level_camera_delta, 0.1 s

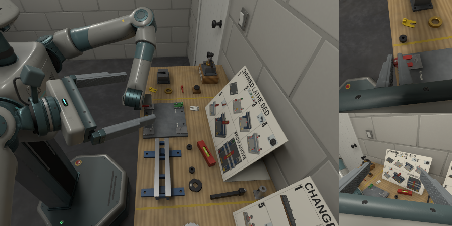R -83 312 353, 76 29 59, 54 23 -81, 128. L -152 715 773, -4 72 69, 100 0 6, 11. Base. Camera 769, 0 72 70, 100 0 0

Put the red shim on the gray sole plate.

R500500500500500500500 L502502501500500500489 B500500500
